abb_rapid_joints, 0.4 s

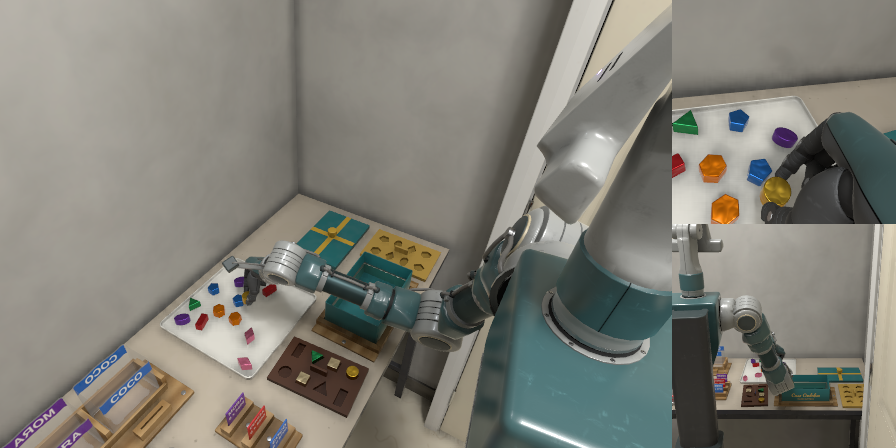R joints 16 19 -9 92 -3 -72 66, 605 -262 865, 24 20 -95, 66 -76 1, 12, tips 15 27 125, 15 62 126, 7 44 65, -10 41 59, -21 41 53. Torso joints 787. Base. Camera 170 287 1628, 29 -72 -63, -92 -40 4
MoveAbsJ [15.7,19.2,-9.1,92.5,-2.8,-71.6,65.5], vmax, fine, tool0;
g_MoveTo 11.7;
Set_thumb [14.8,26.5,124.7];
Set_index [15.1,62.5,126.2];
Set_middle [6.8,44.0,65.2];
Set_ring [-9.6,40.9,58.6];
Set_little [-21.4,40.6,53.0];
Set_torso [786.8];
Set_base [0.0,0.0,0.0];

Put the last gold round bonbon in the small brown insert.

MoveAbsJ [3.0,20.5,-11.9,109.4,-2.7,-74.1,65.6], vmax, fine, tool0;
g_MoveTo 0.0;
Set_thumb [15.1,35.6,122.7];
Set_index [16.4,54.2,124.0];
Set_middle [6.7,43.9,65.8];
Set_ring [-10.6,41.7,57.7];
Set_little [-21.1,40.7,52.8];
Set_base [0.0,-0.3,0.0];
